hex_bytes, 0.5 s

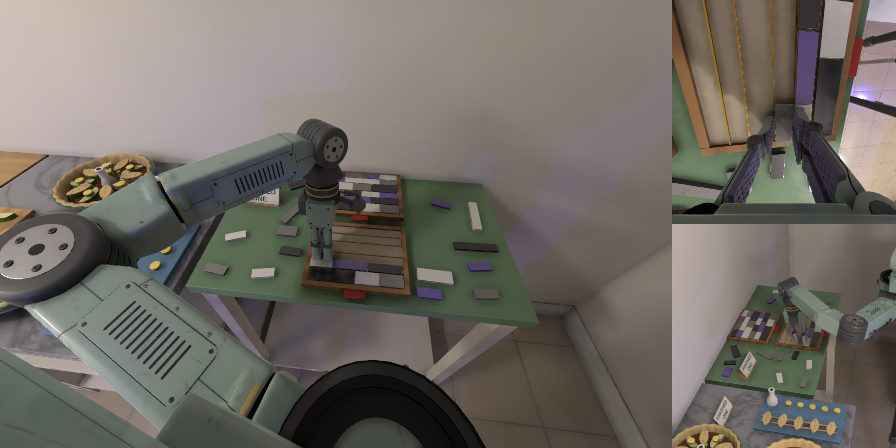R -29 480 357, -2 98 -18, -11 -18 -98, 21. Base. Head 22 48. Camera 1314, 0 74 67, 100 0 0

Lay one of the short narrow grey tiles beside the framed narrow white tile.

800800800800800800B20800800800800800
